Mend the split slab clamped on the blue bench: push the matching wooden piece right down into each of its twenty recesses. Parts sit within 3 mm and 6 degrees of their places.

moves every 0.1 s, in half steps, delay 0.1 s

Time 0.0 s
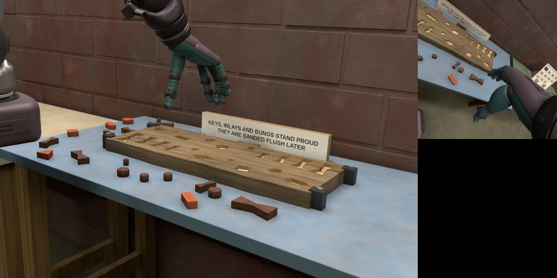C516 R493541471500600500573500569096t515488623i521606624m504606625r487607622l472604602e408433453

hold
R498500501
Ri501500500r500489501l500498501
Ri502500500m501500500r500458494l502476507
Ri502500500m502500500r502437467l506446496
Rm502500500r503450448l507440468
Rl505462455
Rl501489465
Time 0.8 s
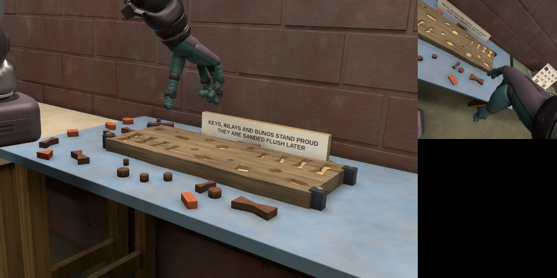C516 R493541471500600500573500569096t515488623i523605624m506606625r490540580l478541586e408433453

Rl500500486
Rt500501500i500499500m500499500r500501495l500501494
R499512509500504500500t500512501i500485501m500488500
R497534522500510500500
R498564543500516500500t500514501i501487500m500488500
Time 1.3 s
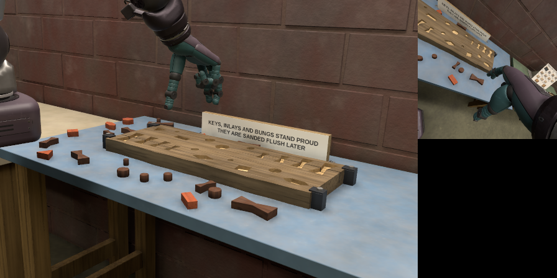C516 R493542472500600500573500568088t515495624i523596626m506599625r490540567l478539560e409433453

R497588558500524500500t500512500i501489500m500488500
R498604568500528500500t500513500i500488500m500488500
R495612573500530500500t500512500i500488500m500488500
R494614574500530500500t500511500i500489500m500488500
R491612573500530500500t500510500i500495500m500489500
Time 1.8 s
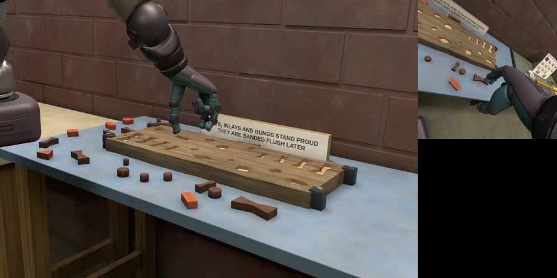C516 R493561485500600500584500554050t515514624i524577625m506581625r490540566l478539560e425442442

R493608572499530498500t500502500i500496500m500495500
R495606573499530498500t500503500m500497500
R498598568499526498500t500503499i500497499m500497499
R498588556499522498500t501517496i499492498m500491497r500500497l501501498
R498562537499516498500t500507499i499496500m500497499r500500499l500500499e569586504
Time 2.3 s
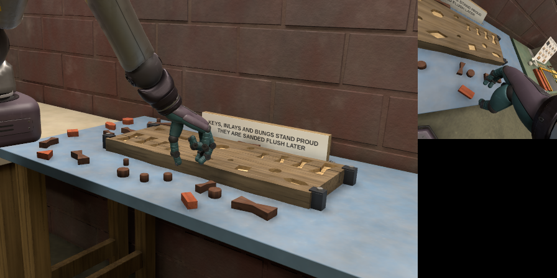C516 R492583499499600500593501536033t515522624i524570625m506571625r490540566l479539560e451469429

R496534518t501514497i499493499m500494498r500500498l500501498
Rt499492502i501505501m500505502r500500501l500500501
hold
R497500499
Rr500500501
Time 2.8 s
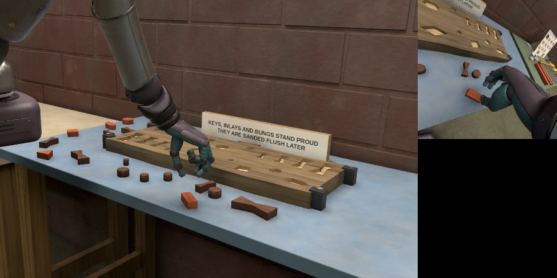C516 R492590503500600500595500531030t515525624i524570625m506571625r490540565l479539559e455476429

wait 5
R497498499
hold
hold
hold
hold
R498498501
hold
hold
R498518501
R498538501500498500500
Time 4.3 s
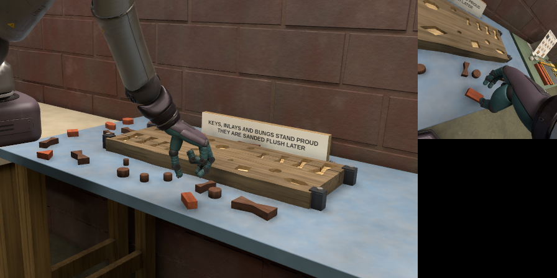C516 R492590503500600500595500531033t514523624i524571625m506571625r490540566l479539560e455476429

R497562499e528568490
R499572498e530580490
R497570499e528580488
R498558501
R498536501
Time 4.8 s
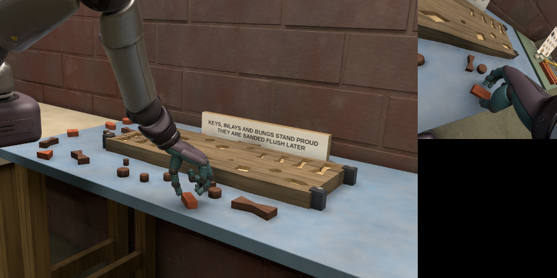C516 R492603503500600500595500532033t514523624i524571625m506571625r490540566l479539560e461490427

hold
R497506499
hold
hold
R498498501
hold
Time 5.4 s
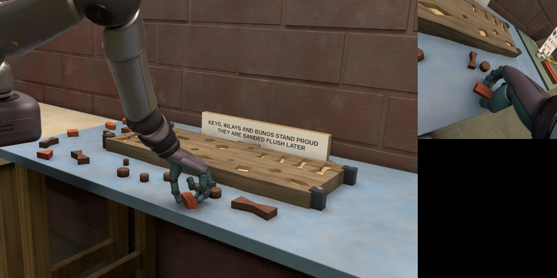C516 R492606503500600500595500532033t514523624i524571625m506571625r490540566l479539560e462493427

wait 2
Rt501505500i500496500m500495500
hold
Rt500505500i500495500m500495500
Rt500504500i500495500m500495500
Rt500504500i500496500m500495500
Rt500499500i499500500m500499500
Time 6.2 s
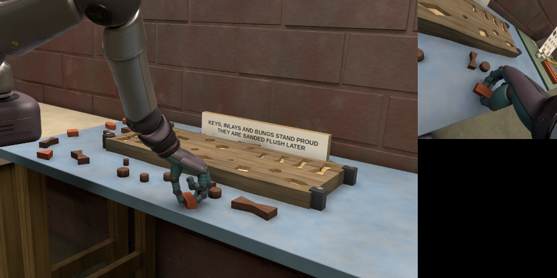C516 R492606503500600500595500532022t515528625i524565625m506565626r490540566l479539560e462493427

Rt501511497i499495499m500495498r500500499l500500499
Rt502523492i498490497m500490495r500500497l500500497
R497494499t503531488i498485495m499486493l501500497
R498472501r500500497
R498444505i498485495m499485494r500500497l501501498e484444508
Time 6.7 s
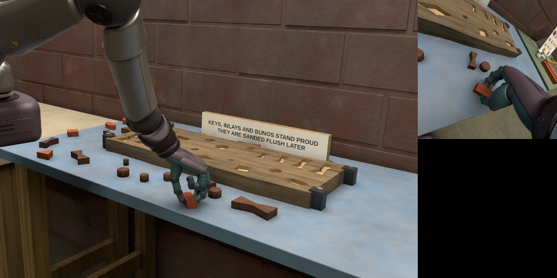C516 R492605503500600500595500532019t515530624i523564625m506564625r490540563l479539557e462492428

R496414520r500500497l500500498e476416523
R493398541r500500497l500500498e476402540
R491406573500492500500r500500497l500500498e487414561
R488428601500486500500e505440576
R486458621500482500500r500501498l500501498e525476591
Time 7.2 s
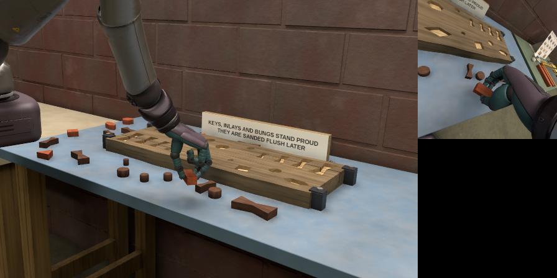C516 R491589510500600500594500534019t515530624i523564625m505564625r491540559l479540554e458475436

R486480632500480500500e537500595
R485492636500482500500e540514598
R483498637500482500500r499501499l500501499e539522601
R485498636500482500500e533522603
R485498636500482500500e529526602
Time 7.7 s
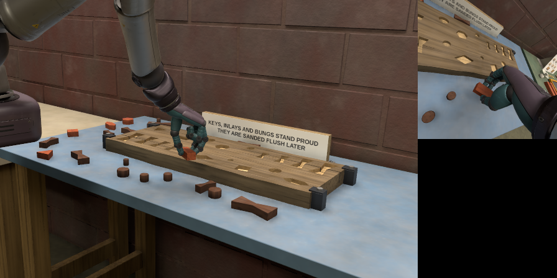C516 R489585537500600500589500546019t515530624i523564625m505564625r490541557l478541552e466477456

R485498636502482499500t502529488r500501499e523528600
R485498636502482499500e518530602
R485498636502482499500e512532604
R485498636500482500500e507532601
R485498636500482500500e503536601
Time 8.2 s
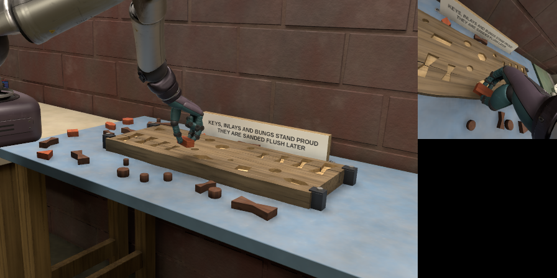C516 R486585566500600500582501557018t515530624i523564625m505564625r490542556l478541551e470483477

R485498634502482499500e498538600
R485498634502484499500e494542599
R485498634502484499500
R486498634502482499500
R486498632501482497500
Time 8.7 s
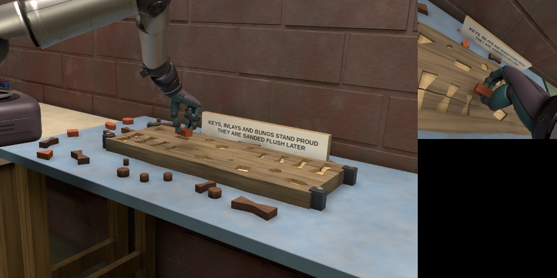C516 R484585594499600500575501567018t515530624i523564625m505564625r490542556l478541551e468491498

R489498616501484497500
R490498594502488499500
R492498558
hold
R498498507
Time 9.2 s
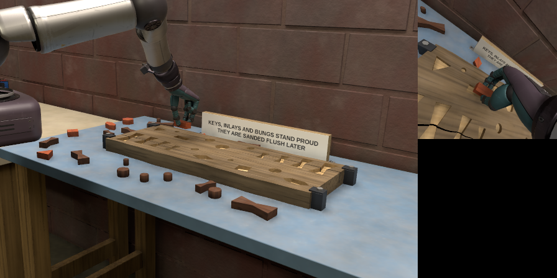C516 R481585615500600500568501573018t515530624i523564625m505564625r490542556l478541551e464497511

hold
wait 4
R501496496
hold
hold
hold
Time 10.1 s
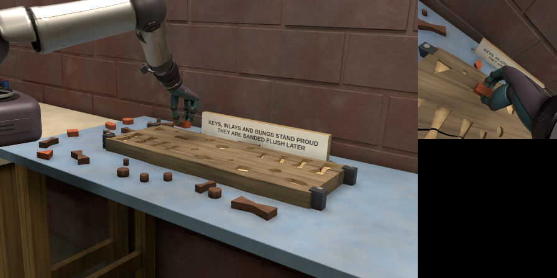C516 R482585615500600500568500573018t515530624i523564625m505564625r490542556l478541551e464497511

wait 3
R500516500501492497500t502528489m500485493r500501499
R500534500501484497500
R500548500501482497500
R500548500e507540502
R499540498502494499500
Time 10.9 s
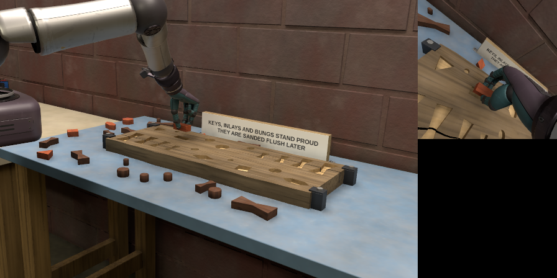C516 R482590615501600501562499578018t514530624i523564625m506564625r490543556l478541551e465501511

R499534498
R499532498502498499500
R499532498
R499526496
hold
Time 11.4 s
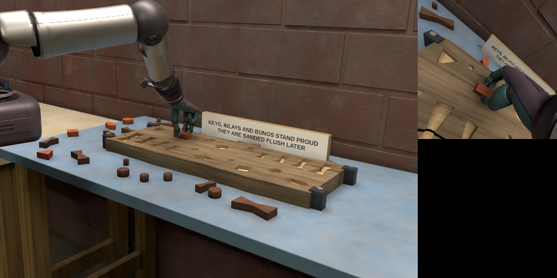C516 R482596616501600502561497579018t515530624i523564625m506563625r490543556l478541551e465505512

hold
Rt504530488
hold
hold
R499510498t501516496i499492498m500493498
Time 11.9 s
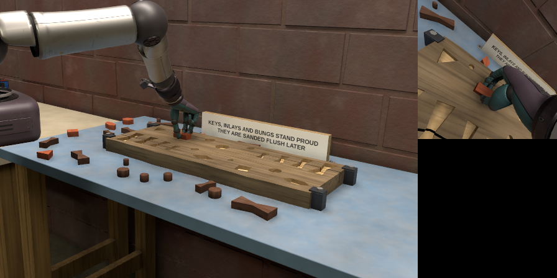C516 R482596616501600502561498579018t515530624i523564625m506563625r490543556l478541551e465506512

R499500498t499500500i500499500m500499500
R499496498t500498500i500502500m500502500
R499492496t500496500i500504500m500504500
R499478496i500504500m500504500
R501464497t500498500i500502500
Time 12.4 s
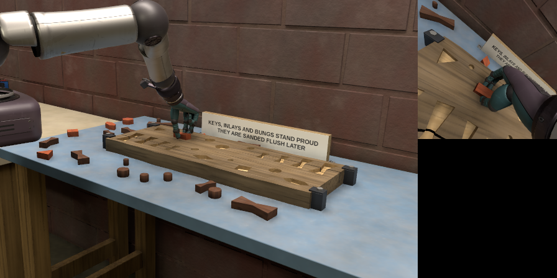C516 R482596616501600501561498579026t515526624i523568625m506567625r490543556l478541551e465504512

R506462504500500500500t500498500i500501500r500499502l500499502
R513472513m500501500r500498506l500499503
R521486525498500501500i500501500r500499505l501497504
R523498530r500499503l501499505
R516510522499500503500m501501500r500500502
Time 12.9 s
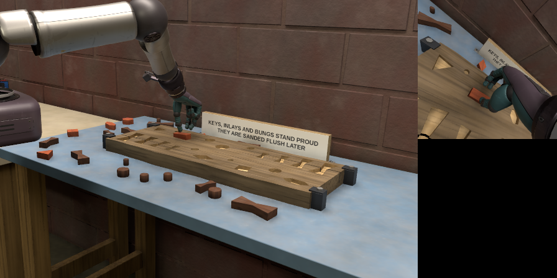C516 R485591619501600501561499579030t515524624i523569625m506569625r490541561l479539556e464504513

R507520508r500500502l500500503
R499526498r500500502
R499528496r500500502l500500502
R498536494r500500502
R498542494
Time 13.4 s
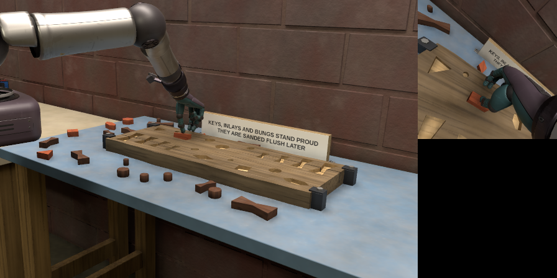C516 R486593621500600500561500579028t515526623i523569625m507569625r490541564l478539559e464507515

R498542494t500497502r500499501
Rt501498502r500499501
hold
R498532494499500498500
hold
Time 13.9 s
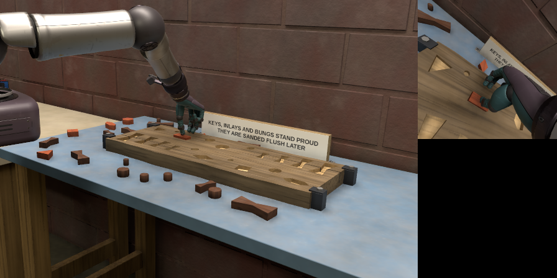C516 R486594620499600500561501580028t514526624i523569625m507569625r490540566l478539560e463508516

Rt502497502
R495516491501502497500t501500501i500498500m500499500
R488484483501504497500t502510498i500494499m499494499r500500498l501500498
R468468462501512497500t503521493i499488497m499489496r500500497l501500497
R444466435501520497500t503527489i498485495m499485494r500500497e509428459
R422472408501526497500t499492503i501503501m500502502r500500502l500500502e509426457
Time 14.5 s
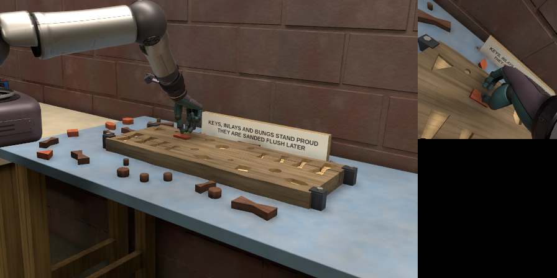C516 R482592616499600500565501576000t517546618i522557623m506558621r490540563l479539557e464501512

R413488394499528498500t498482506r500500502l500500502e507436458
R409496394500530500500r500500502e502448468
R409500394500532500500r500500501e499454473
R409500394500532500500e497462478
R408498392500532500500e496466482
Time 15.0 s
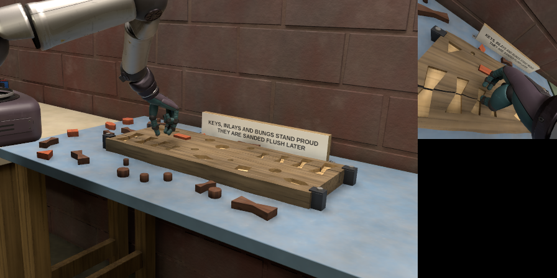C516 R463590595500600500579500561022t515528624i524566625m506565625r490540566l479539559e465490505

R408498392498530501500e494474489
R409498394498530501500e496478493
R416502404498528501500e494488502
R430506420498524501500e496496508
R451508443498518501500
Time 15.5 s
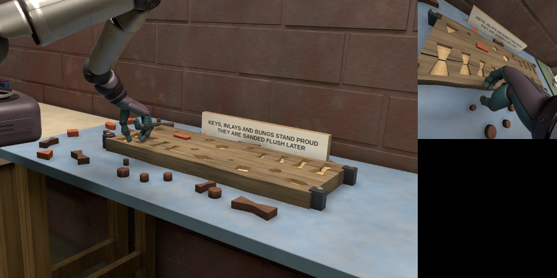C516 R446590575500600500590499544022t515528624i524566625m506565625r490540566l479539559e464486503

hold
hold
hold
R499500496
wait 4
R497500499
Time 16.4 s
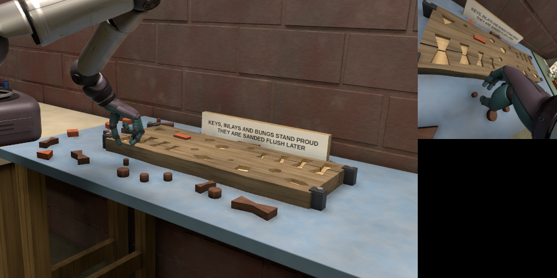C516 R443591571500600499592500540022t515528624i524566625m506565625r490540566l479539559e464486504

hold
hold
R499500498
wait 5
R498528501
R498558501502500499500
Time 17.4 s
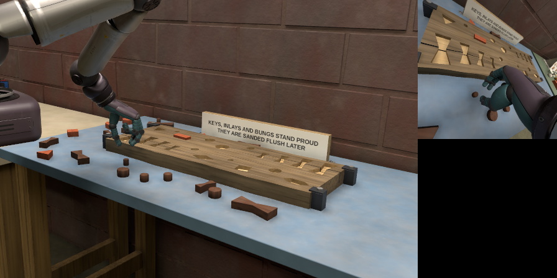C516 R442592571500600499592500540022t515528624i524566625m506565625r490540566l479539559e464487505

R498580501e508564529
R498578501e508564525
R499554498
R499528496
hold
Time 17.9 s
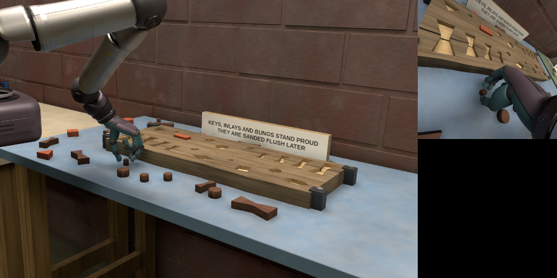C516 R442605572500600500592500540022t515528624i524566625m506565625r490540566l479539559e465497510

hold
hold
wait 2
Rt500505500i500496500m500495500
hold
Ri500495500m500494500
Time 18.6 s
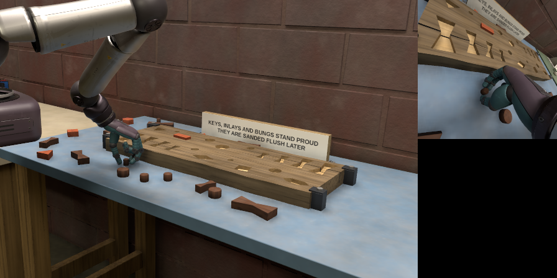C516 R442606571500600500592500540016t515531624i524563625m506562626r490540566l479539559e465497510

Rt500504500i500495500m500494500
Ri500495500
Rt500499500m500499499
Rt501508498i499497499m500496498r500500499
R499500498t502517494i498494497m500493496r500500497l500500497
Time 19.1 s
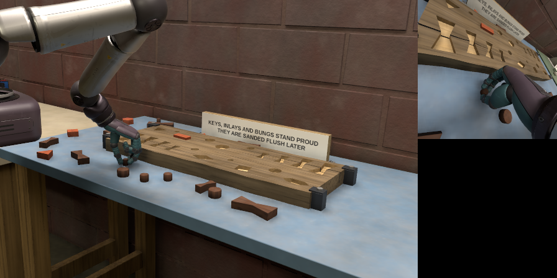C516 R442606571500600500592500540011t515532624i524558626m506557625r490540566l479539559e465497510

Rt502516495i498495498m500494497
Rt501515495i499493497m500493497r500500497l501500497
R499484498i499492497r500500497l501501498
R501458497l501501498
R511426496t501515495m499492497r500500497l500500498
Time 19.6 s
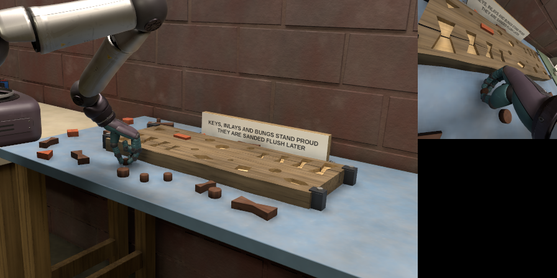C516 R442604572500600500592500540008t515534624i524559625m507557625r491540561l479540555e465496509

R527402493t501516495i498492498l500500498e499422448
R554400490500506500500r500501497l500500498e502422432
R583418484500516500500t501516494i498491497l500501498e505438428
R607446480501524502500t501516494i498490496r499501498e508460432
R624470479500528500500t501517494m500492496r499501499l500501499e512480441
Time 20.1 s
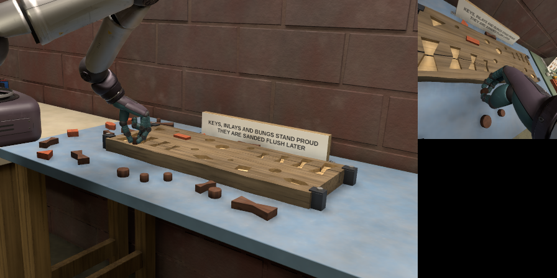C516 R454587570500600500594500534007t515535624i524559625m506556625r490541557l479541552e465482497

R631486476500528500500l500501499e514496447
R634494478500528500500r500502499
R635498475500528500500t501518493i498490496
R636498477500526500500
R636498477500526500500t502519493m500491496
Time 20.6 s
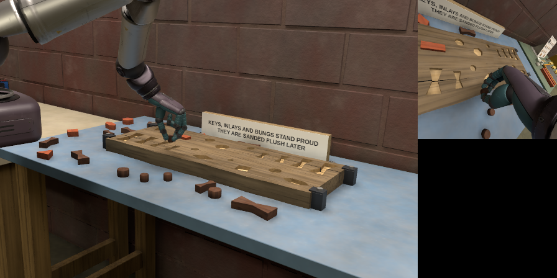C516 R481585565500600500599500514007t515535624i524559625m506556625r490543556l478542551e468482488

R634498478502526499500i497489496e516524478
R634500478501526497500e516530484
R633500476499526498500e515532489
R624498479499524498500e512532498
R607498480500522500500
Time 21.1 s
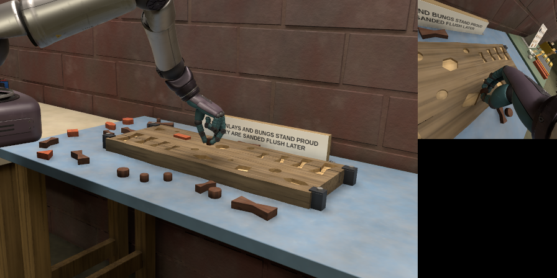C516 R509585561500600500600500496007t515535624i524559625m507555625r490543556l478542551e470487484

R578498486502516499500
R544498491
hold
hold
R499498498
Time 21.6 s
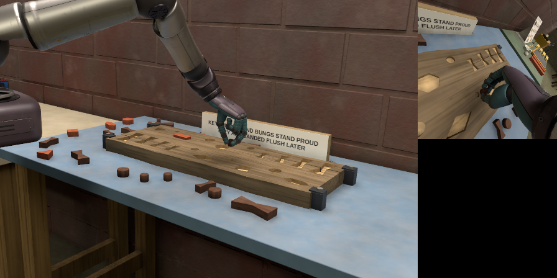C516 R519585559500600501599500489007t516535624i524560625m507554625r490543556l478542551e471490484

hold
Rt502519493i498486495m499497498
Ri497483494m500502501
hold
hold
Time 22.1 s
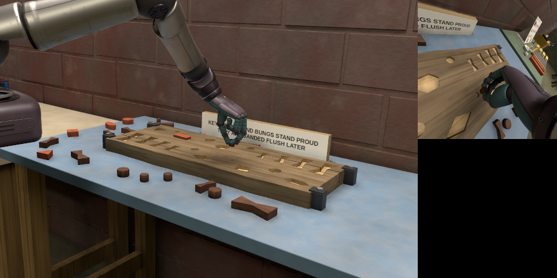C516 R519585559500600501599500489001t512539622i525562626m506550623r490543556l478542551e471490484

Rt506515494i496481493
hold
Rt507515495m500499500
hold
Rt508515495
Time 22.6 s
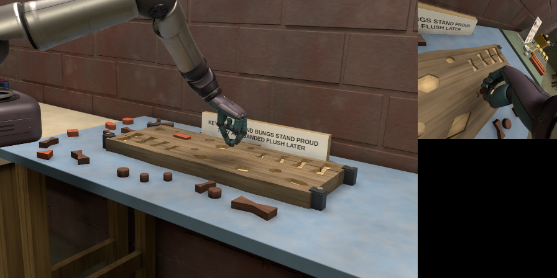C516 R519585559500600501599500489002t512539623i526560626m506551624r490543556l478542551e471490484

hold
Rt508516494i495484494
hold
R497512497499500496500t508515494i495485494m500501500
R494536494499500490500i496483493m500501501
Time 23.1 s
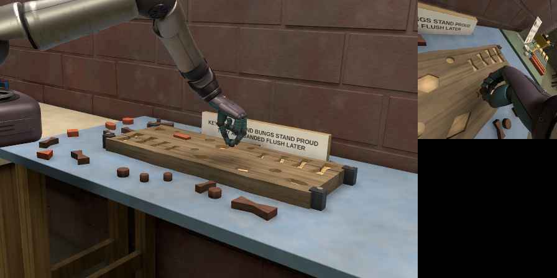C516 R519586559500600501599500489003t514538623i525561626m506551623r490543556l478542551e471490485

R491556492498500488500
R492558494499500490500t506517494i496480492
R495550498
R499544498
R499536498t507517493i495482493
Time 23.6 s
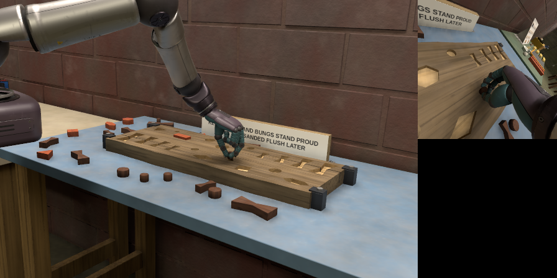C516 R519596558506600499599494489003t514538623i526561626m506552624r490543556l478542551e472495488

Rt508516494i495483494
R497522499t504514494i496488496m500495496
Rt504516494i496487496m500494496
hold
hold
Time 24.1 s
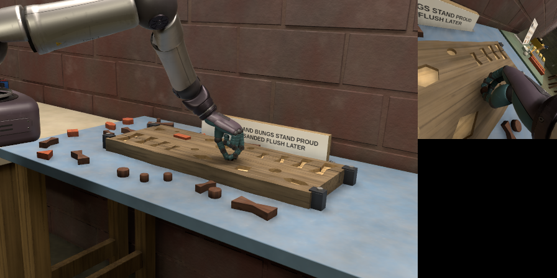C516 R519596559507600500599493489001t513539623i526561626m506549622r490543556l478542551e472496489

R497510499t502508497i498493498m500499499
R499500498t499500500i499500500m500501500
R499498498t500498500i500502500m500502500
R499494498t500496500i500504500m500505501
R497480499t501493501i499505500m500512502r500499502l500499501e501496491
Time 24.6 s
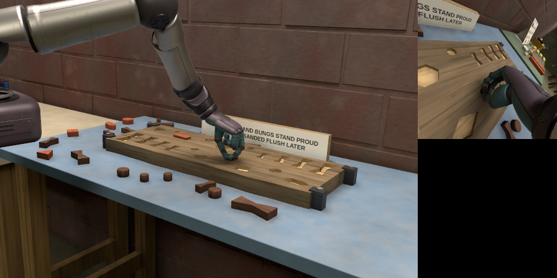C516 R519596559506600500599494489005t513537623i526563626m506550621r490543556l478542551e472495488

R499464498t502491501i499504499m500516503r500497503l501497503e500488487
R508462499501500502500t502495501i498500499m500515503r500498506l500498505e499486485
R518470498501500504500m500505502r500499504l500499503
R529488499500500506500i499498500m500500501l500500502
R534498499500500506500m500497500r500500502l501500502
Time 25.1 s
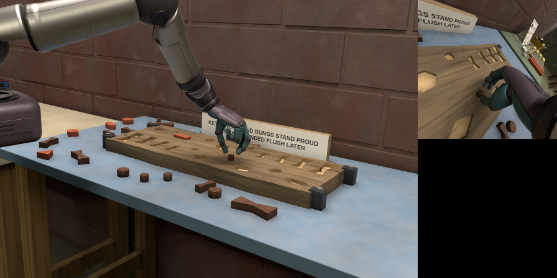C516 R521591559504600500599496489021t515529624i524565625m506566625r490540562l478539555e472493486

R525510500500500506500i500499500
R513518500500500506500r500500502
R501526497r500500502l500500502
R497530497r500500502
R497534497t501500501r500500502l500500502
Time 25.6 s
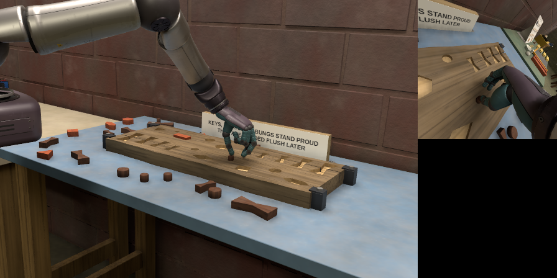C516 R524594559500600500599500489019t514530624i524564625m506564625r490540565l479539559e473497487

R497534497
R497536497
hold
Rt501496502
Rt501494502
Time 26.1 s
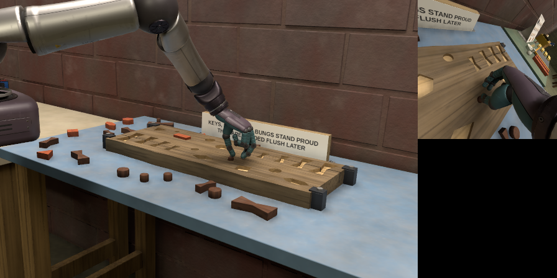C516 R524595559500600501599500489015t515534623i524564625m506564625r490540566l479539560e473498487

Rt501493502
Rt501492503
R494512496t501484503i500505500m500506500
R490470495t501482503
R468442492t500480502
R433428483499500498500t499483501i500502500
R401438470t499501499e483428463
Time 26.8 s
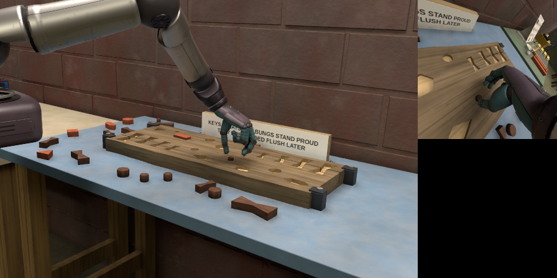C516 R521588558500600500599500489039t516515626i524569625m506570625r490540566l479539560e472491485

R379466461t499508499e485440467
R372486459e485454475
R369496458e485460482
R368500459t500502500
R368500459
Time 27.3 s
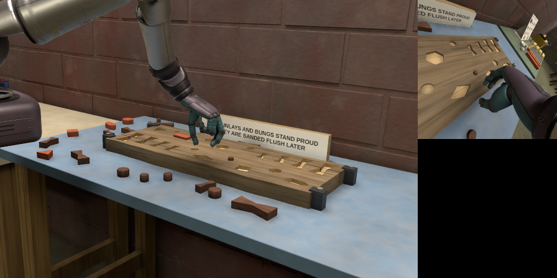C516 R495584550501600500599499489032t515523625i524570625m506570625r490540566l479539560e468480479

R368500459
R368500460e489478506
R370508460e494492515
R377524462e501510527
R398554467e512536542
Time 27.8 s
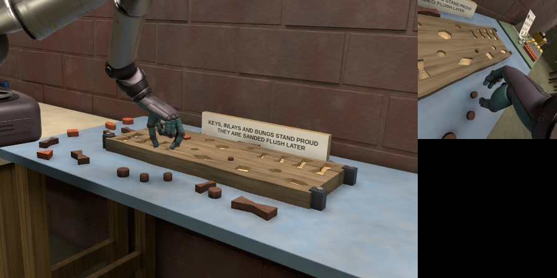C516 R469585542501600500599499489031t515523625i524570625m506570625r490540566l479539560e466476481

R433588478e522568552
R465604489e526584550
R485602494e523586543
R495578498
R497544497
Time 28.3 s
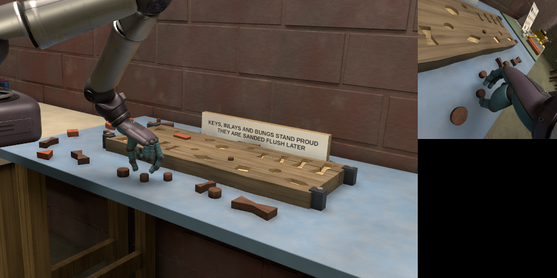C516 R460604540500600500599500489031t515523625i524570625m506570625r490540566l479539560e470491490

R499518498
hold
hold
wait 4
Rt500512500i500488500m500488500
Rt500505499i500498500m500498500
